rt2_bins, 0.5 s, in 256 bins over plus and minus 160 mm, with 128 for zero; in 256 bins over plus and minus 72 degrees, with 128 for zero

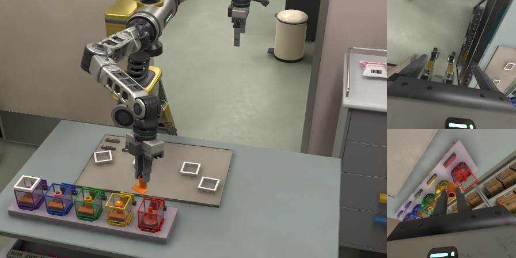R 246 -751 162, -4 -25 -97, 86 -50 9, 21. L 400 -53 307, 0 0 -100, 0 -100 0, 110. Base. Camera 676 -1867 1123, -20 80 -56, 97 24 0

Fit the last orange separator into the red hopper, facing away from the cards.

0 152 97 128 127 127 174 220 128 128 128 128 128 128 0 128 128 128
